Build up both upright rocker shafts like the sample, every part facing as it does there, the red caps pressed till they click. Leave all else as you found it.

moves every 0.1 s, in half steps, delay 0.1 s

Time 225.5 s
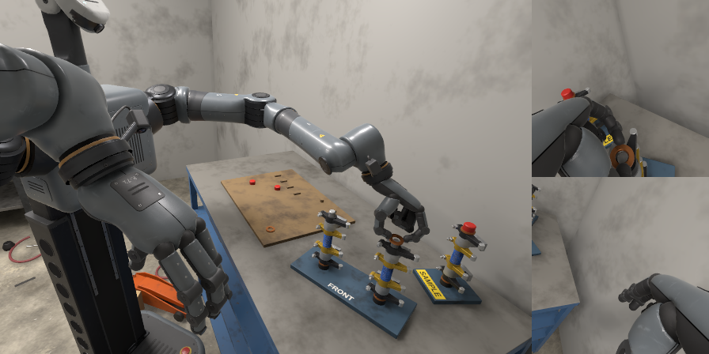C527 R476564312500600500590499456096t517487622i529606623m506607625r482607621e372542300 L574598375490594468401493509013t518475608i525436610m506455564r486457556e498553467

L498508500
L498504500
R500500502 L500500502
hold
hold
L500506502
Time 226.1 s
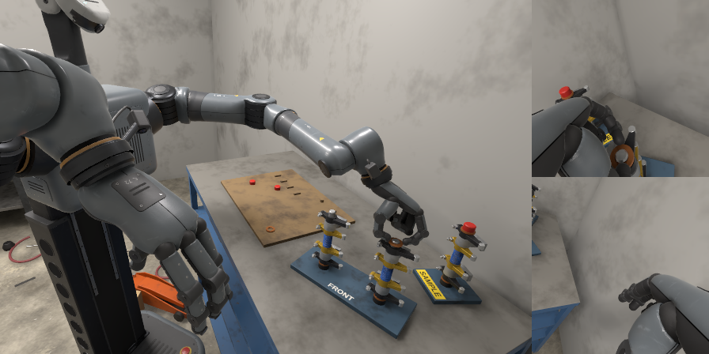C527 R476564312500600500590499456096t517487622i529606623m506607625r482607621e372543300 L574599375490594469401493509013t518475608i526436610m506455564r486457556e498553467

L500512502
hold
hold
hold
L500502502t500497499i500505498
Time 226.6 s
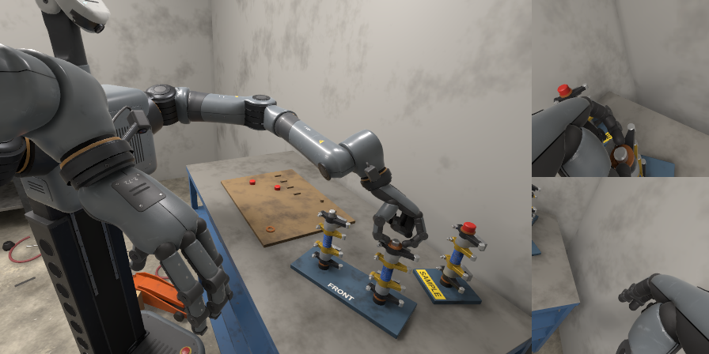C527 R476564312500600500590499456096t517487622i529606623m506607625r482607621e372543300 L574601375490594469401493509013t518475608i526436610m506455564r486457556e498554467

Lt500499499i500502499
L500502502500498500500t500501500i500499500
Lt500502500i500498500
Lt500503500i500497500
L500496500t500503500i500497500
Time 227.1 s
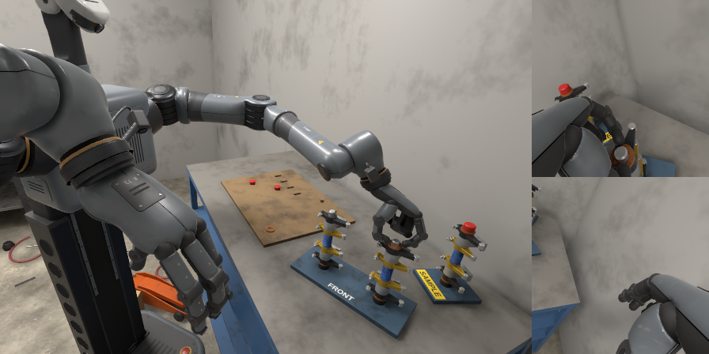C527 R476564312500600500590499456096t517487622i529606623m506607625r482607621e372543300 L574601376490594469401493509014t518475608i526435610m506455564r486457556e498554467

R498498498 L498476498500502500500t500506500i501493500m500501504r500501504
L494454502i501493499m500500506r500501505
R498500500 L476450522500508500500t500503499m500500506r500501505
L457460549500514500500m500500506r500501505e495474582
L437474577500520500500m500501505r500501505
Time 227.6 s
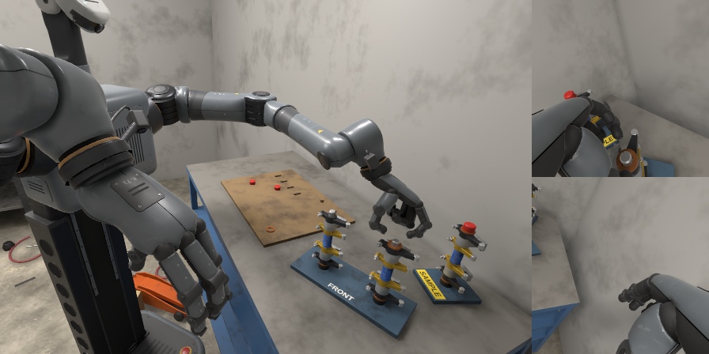C527 R476564312500600500590499456096t517487622i529606623m506607625r482607621e372542300 L572594377490595469401493511025t518482608i526427609m506455569r487459561e498551471

L422488597500526500500r500501504
L414494604500528502500
R500500502 L412496606500528502500m500500501
L412500602500530502500e434468617
R498500498 L412508600500530502500e426460603
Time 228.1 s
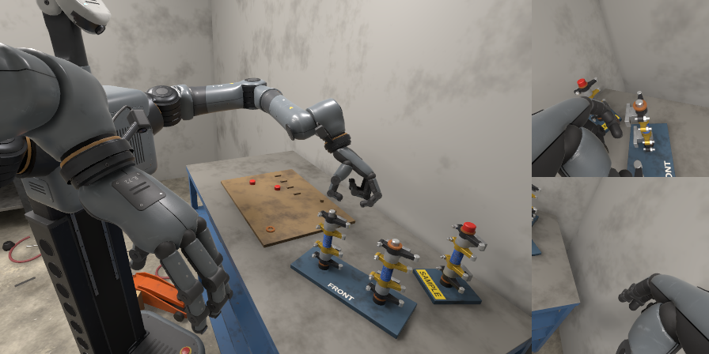C527 R476564312500600500590499456096t517487622i529606623m506607625r482607621e372543300 L552590402484595472406494533024t518482607i526426609m506456574r487460566e490546504

L416524598500528502500e420458589
L418542596500528502500
L426562589500526502500
L432580583500522502500
R502500500 L439596571500520500500
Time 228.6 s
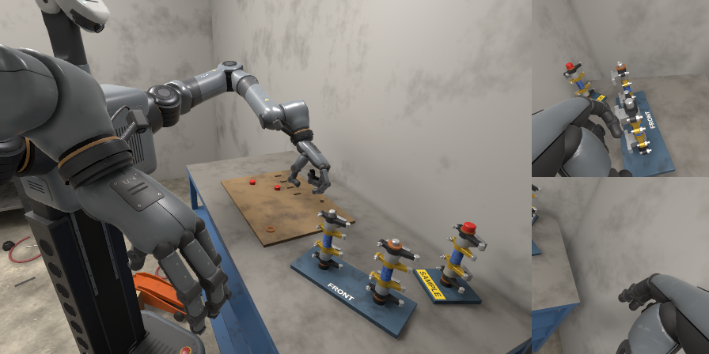C527 R476564312500600500590499456096t517487622i529606623m506607625r482607621e372542300 L529599428477595477417494556025t518482607i526426609m506456575r487460566e469536527

L445604563500518500500
L451606557500516502500
L459598553502514502500
L467578541502510500500
L478550526500506500500
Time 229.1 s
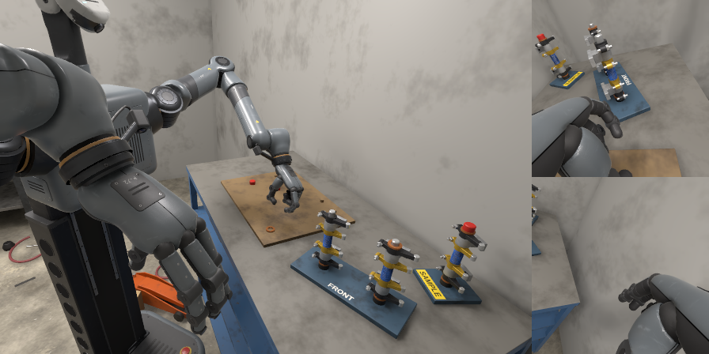C527 R476564312500600500590499456096t517487622i529606623m506607625r482607621e372542300 L515626445473594481427493568025t518482607i526426609m506456575r487460566e461534532

L488526512
R500500500 L496508504
R500500500
L500498500
L500502498
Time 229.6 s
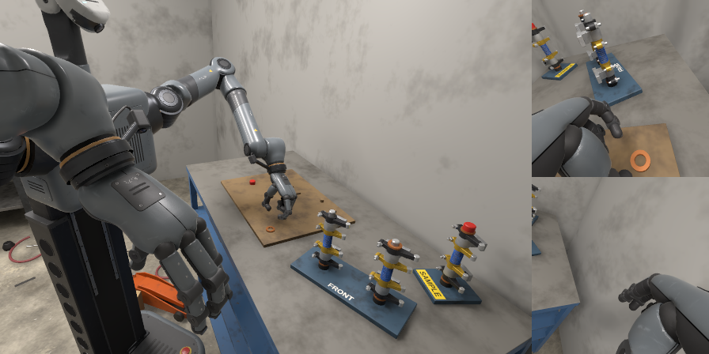C527 R476564312500600500590499456096t517487622i529606623m506607625r482607621e372542300 L512633448473594481429494570025t518482607i526426609m506456575r487460566e461535532

L494516490
L488534482
L488542480500502500500
L490542484
L494536492
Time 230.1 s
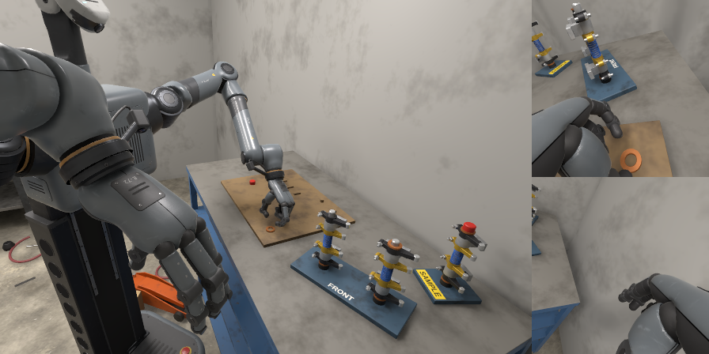C527 R476564312500600500590499456096t517487622i529606623m506607625r482607621e372542300 L510639445472594482430493571025t518482607i526426609m506456575r487460566e464540531

L498528498
L498514500
hold
hold
Li500500501
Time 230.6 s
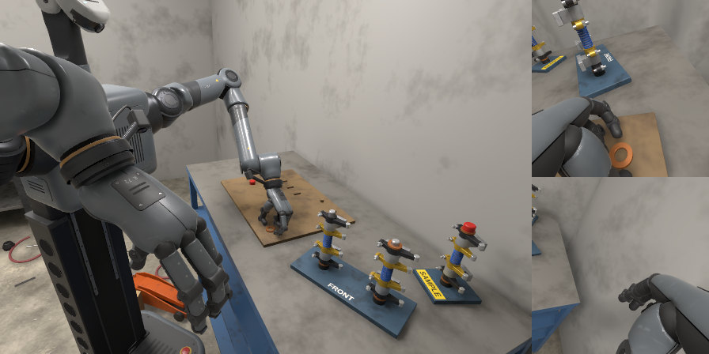C527 R476564312500600500590499456096t517487622i529606623m506607625r482607621e372542300 L509645444473594481430494571024t518482607i526426608m506456575r487460566e466544531

Lt500497500i500502500
Lt500495500i500505500
hold
Li499505500
Lt499498500i499504500
Li499504500
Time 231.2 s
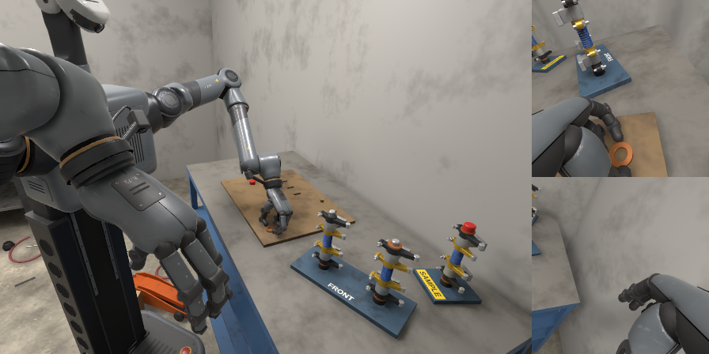C527 R476564312500600500590499456096t517487622i529606623m506607625r482607621e372542300 L509645444473594482430493571017t518477607i526432609m506456575r487460566e466544531

Lt500498500i500504500
Lt500497500i500504500
Lt500496500i500502500
Lt500499499
Lt501497499i500504498m500500497r500500498
Lr500500497
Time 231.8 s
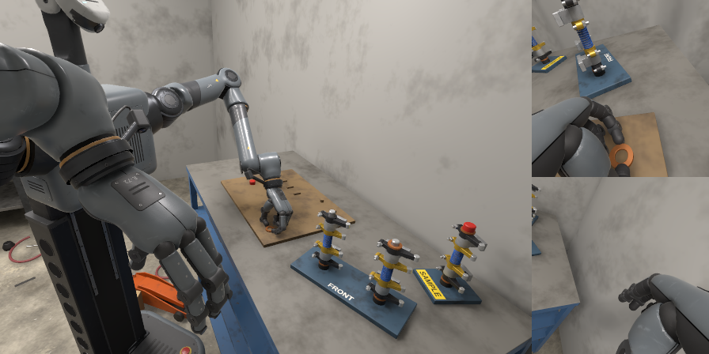C527 R476564312500600500590499456096t517487622i529606623m506607625r482607621e372542300 L509645444473594482430494571013t517475608i526435609m506456575r487460566e466544531

L500500500t501495499i500505498m500500497
L500486500m500500497r500500497
L502466498m500500497r500500497
L510438492500496500500t500496498m500500497r500500497
L520416484500490500500
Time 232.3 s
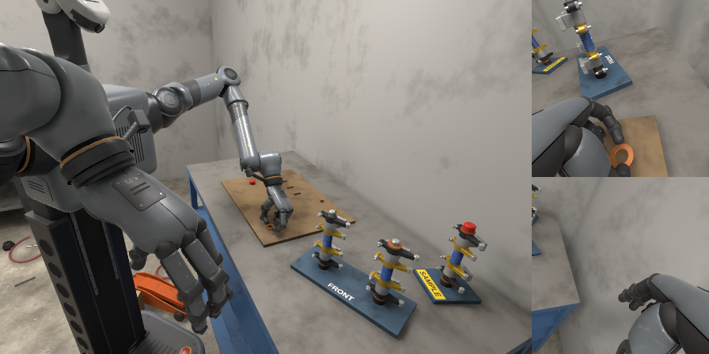C527 R476564312500600500590499456096t517487622i529606623m506607625r482607621e372542300 L509641444473594482430493571013t517475608i526435609m506456570r487460562e465542531

L537408465500480500500m500500497r500500497
L555410449500470500500
L571416439500464500500
L579420433500460500500i500506497m500500497r500499499e544518475
L581422431500458500500e555522463
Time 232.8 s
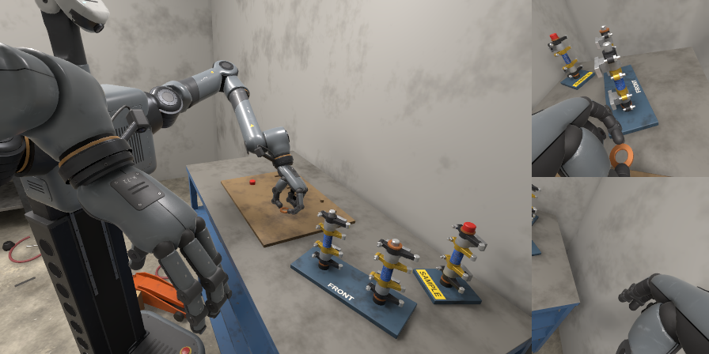C527 R476564312501600499590499456096t517487622i529606623m506607625r482607621e372542300 L521618434477594476416493554012t517474608i526435609m506456566r487460558e465538530

L579422429500458500500
R498500498 L575424433500458500500m500499499r500499499
L571428437500462498500
L555446451500470498500
L537464467500480500500
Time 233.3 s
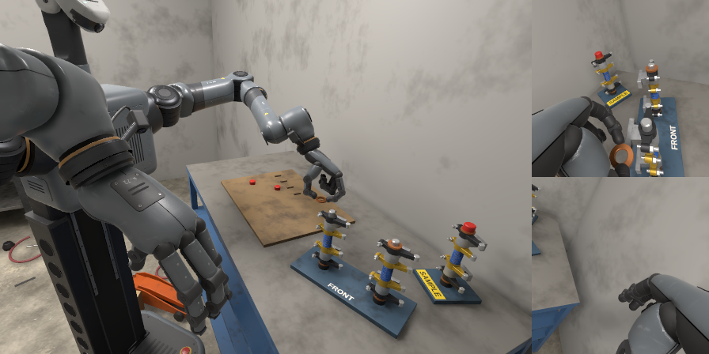C527 R476564312500600499590499456096t517487622i529606623m506607625r482607621e372542300 L542597415488594469402493519013t517474608i526435609m506455563r487458557e481545516

R500500502 L518482486500490500500
hold
L498500502500500498500
hold
L500500500
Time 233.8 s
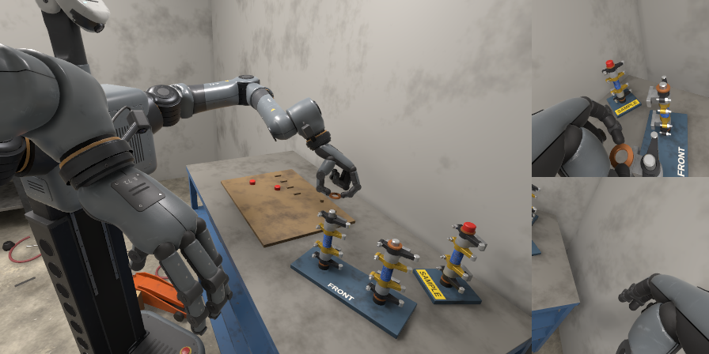C527 R476564312500600499590499456096t517487622i529606623m506607625r482607621e372542300 L547592411491595469401494509013t517474608i526435609m506455563r487458557e486546511

hold
L500500498
L496502492
L490504482502500502500
L486506474
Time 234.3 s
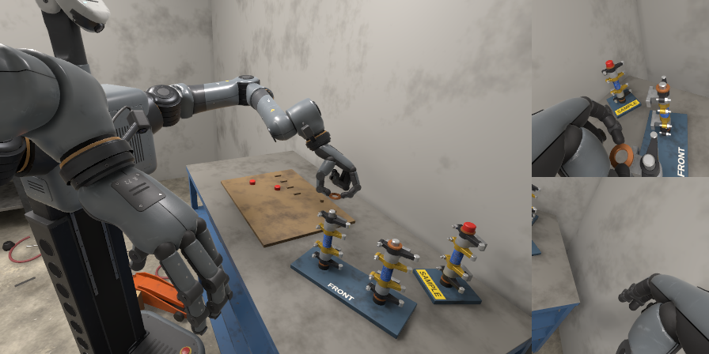C527 R476564312500600500590499456096t517487622i529606623m506607625r482607621e372542300 L547592410491595469401494509013t517474608i526435609m506455563r487458557e486546511

L483508468502500502500
L487512472e512500480
L496514484500500502500e508500486
L500512492
hold
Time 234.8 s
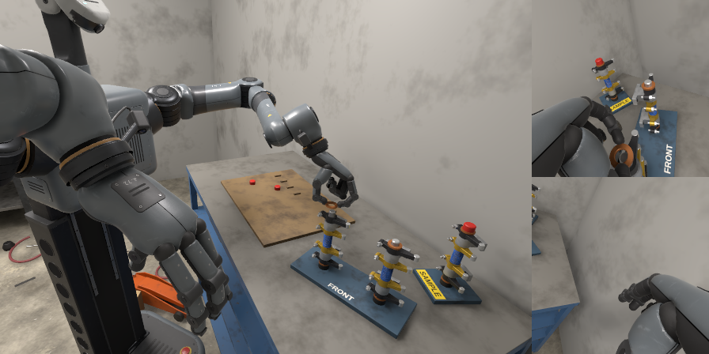C527 R476564312500600500590499456096t517487622i529606623m506607625r482607621e372543300 L544595403490595470401492509013t517474608i526435609m506455563r487458557e489547506

hold
hold
L500504500
L502508500
L504510502
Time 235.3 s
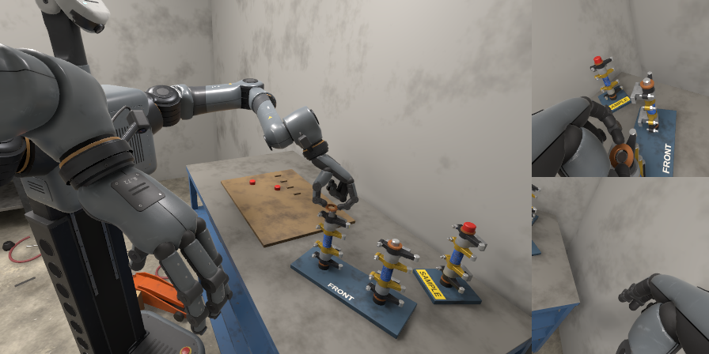C527 R476564312500600500590499456096t517487622i529606623m506607625r482607621e372543300 L544596403489595470401492509013t517474608i526435609m506455563r487458557e489548506

L504508502
L504508500
L504508500
L500508500
L498508500
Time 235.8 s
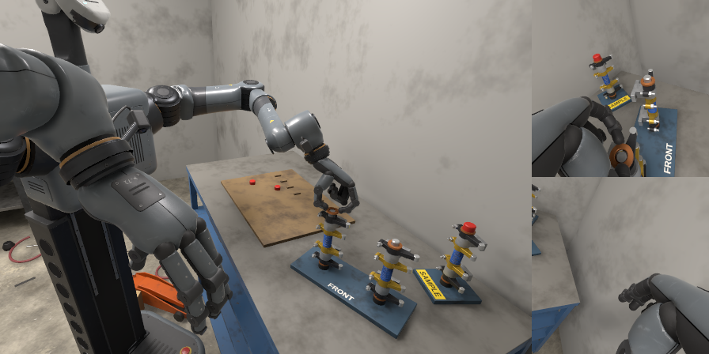C527 R476564312500600500590499456096t517487622i529606623m506607625r482607621e372543300 L545599403489595470401492509013t517474608i526435609m506455563r487458557e489549505

L498508500i500505498r500499500
Lm500500501
hold
Lr500500501
L500500502
L500506500
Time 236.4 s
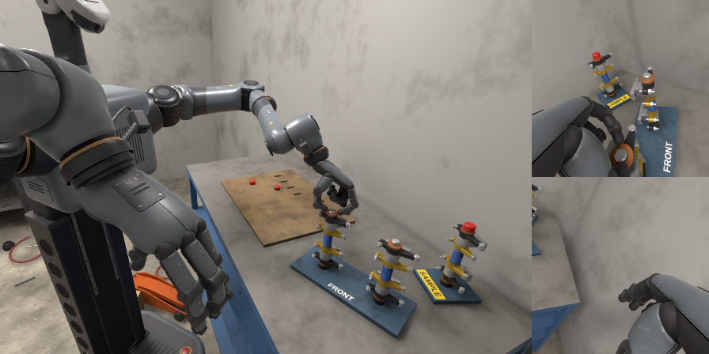C527 R476564312500600500590499456096t517487622i529606623m506607625r482607621e372543300 L545600403489595470401492509013t517474608i526435609m506455564r486457557e489550505

L500510500
hold
hold
hold
L500502500t501498499i500503499
Lt500499500i500501500
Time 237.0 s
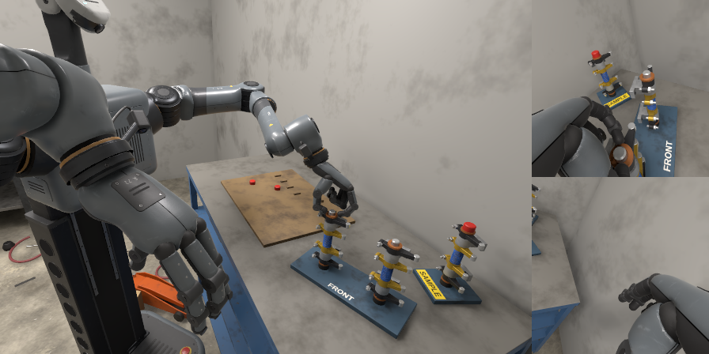C527 R476564312500600500590499456096t517487622i529606623m506607625r482607621e372543300 L545601403489595470401492509013t517474608i526435609m506455564r486457558e489550505

Lt500501500i500499500
Lt500502500i500498500
Lt500503500i500497500
L500498500t500504500i501495500m500500502r500501501
L498478500t500506500i501493499m500501505r500501505
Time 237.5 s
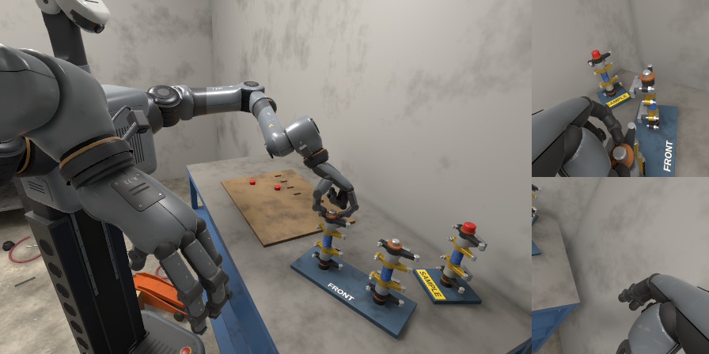C527 R476564312500600500590499456096t517487622i529606623m506607625r482607621e372543300 L545602403489595470401492509016t517476608i526433610m506455564r486457558e489551505

L498456500m500500506r500502506
L500450500t500502500m500500506r500501506
L500456500i500499500m500500505r500501504
L500474500m500501504r500500503
L500492500
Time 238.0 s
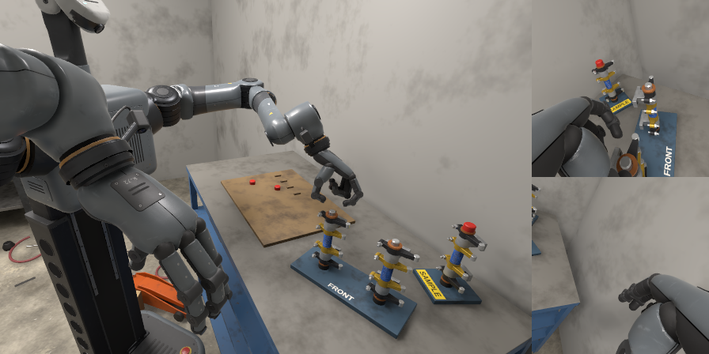C527 R476564312500600500590499456096t517487622i529606623m506607625r482607621e372543300 L545592403489595470401492509024t517481608i526426609m506456572r487460565e489547505

Lr500500501
Lm500500501
Li500500501
Lt500502503i500496505
Lt500510511i501487513
Lt500521514i502476514
Lt500526510i502475508
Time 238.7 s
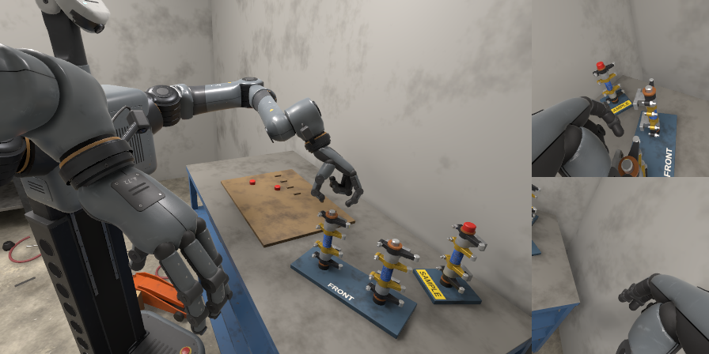C527 R476564312500600500590499456096t517487622i529606623m506607625r482607621e372543300 L545591403489595470401492509035t517488616i527416619m506456575r487460567e489547505

Lt500521503
hold
Li500499500
hold
L498500504t501498501i500502501
L492506522502506500500t500492502i499507501
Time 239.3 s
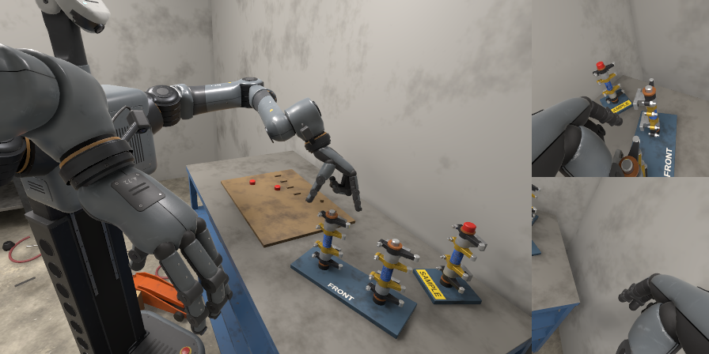C527 R476564312500600500590499456096t517487622i529606623m506607625r482607621e372543300 L545591403489595470401492509070t517513622i529395624m506456575r487460567e489547505

L485514546502514500500t500488502i499512501
L471522579502522498500t500487501i499512500
L464528605504528498500i499511500
L458530615504532498500i499511500
L456532617504534496500i499512500
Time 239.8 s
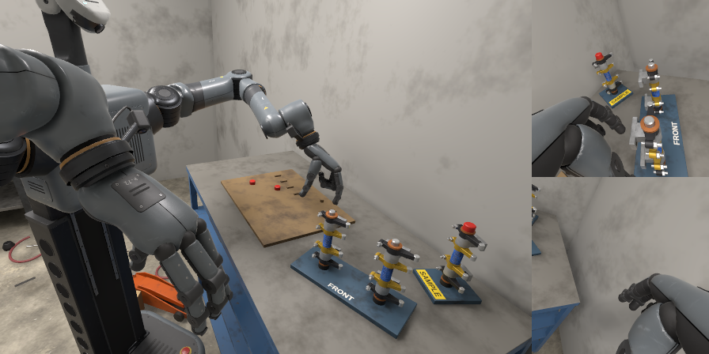C527 R476564312500600500590499456096t517487622i529606623m506607625r482607621e372543300 L538597422485596475404492526046t517497626i527412625m506456575r487460567e479543519

L456534615504534496500t500498498i499511500
L458534613504534498500t500492499i500506500
L458534615504532498500t500490500i500505500
L458534617504532496500t500490500
L458536619504534496500t500495500i500501500
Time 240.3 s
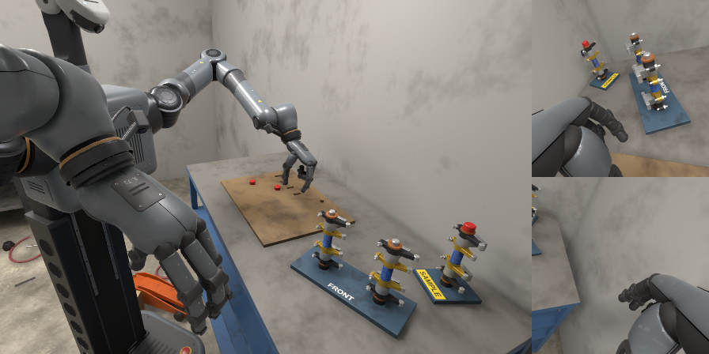C527 R476564312500600500590499456096t517487622i529606623m506607625r482607621e372543300 L526607454482597483416494555031t517488624i526425625m506456575r487460567e455528532

L458536617504534496500t500499500i500506499m500500499r500500499
L456536617504534496500i500501500m500499500r500500501e450496513
L456534617504534496500t499496500m500500501r500500501
L456534617504536498500m500500501
L456536617504536498500t500497500i500502500m500500499r500500499
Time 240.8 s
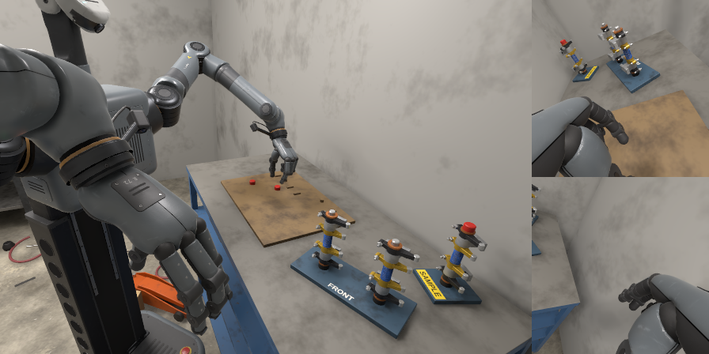C527 R476564312500600500590499456096t517487622i529606623m506607625r482607621e372542300 L515616486483598491437496577025t517484624i526428625m506456575r487460567e439523536

L454538617502536496500t500497500i500499500m500500499r500500499
L454536617502534496500t500498500i500499500
L456534613502534498500
L460532603502532498500m500500501
L469524579502524498500
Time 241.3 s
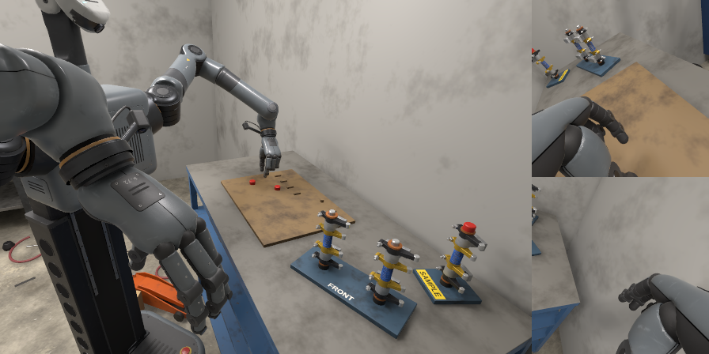C527 R476564312501600500590499456096t517487622i529606623m506607625r482607621e372542300 L503626517485599497464498593022t517480624i526427625m506456574r487460566e434526537

L481516552502516498500
L490508526502510500500
L496502508
hold
hold
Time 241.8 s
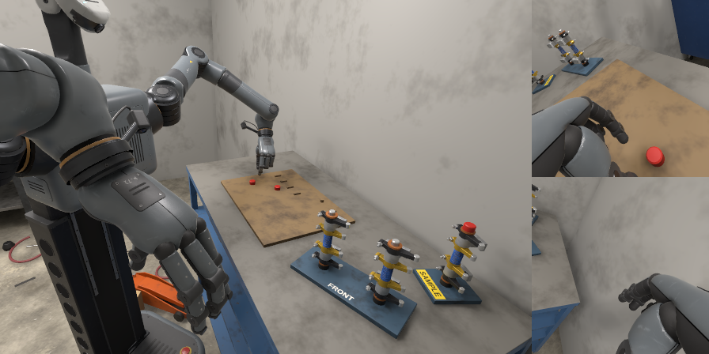C527 R476564312500600500590499456096t517487622i529606623m506607625r482607621e372542300 L499629527486599499474497596022t517480624i526427625m506456575r487460566e435527538

L486516494
L472534489
L468542487
L474542488
L486538494
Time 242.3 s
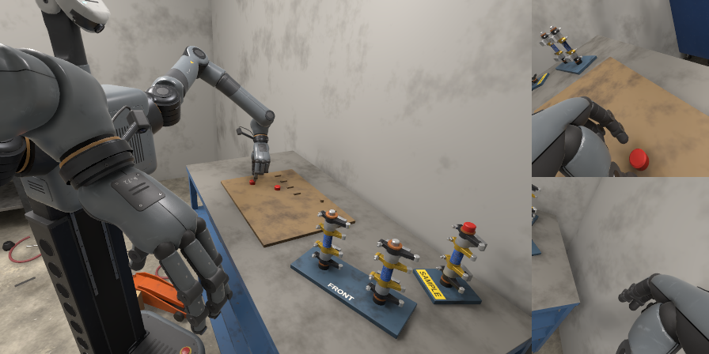C527 R476564312500600500590499456096t517487622i529606623m506607625r482607621e372542300 L494636525486599499474497596022t517480624i526427625m506456575r487460566e435527538

L496530498
L500518500
hold
hold
hold
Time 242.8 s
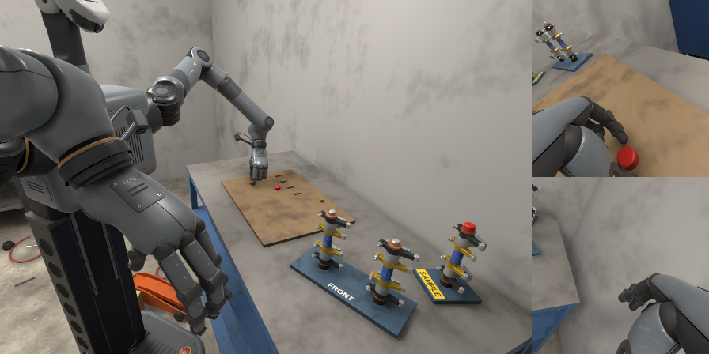C527 R476564312501600500590499456096t517487622i529606623m506607625r482607621e372542300 L493641524486599499474498596022t517480624i526428625m506456575r487460566e438529538

Lt500497500i500502500
Lt500495500i499505500
Lt500495500
Lt500495500
Lt500495500i499506500
L498504506t500496500
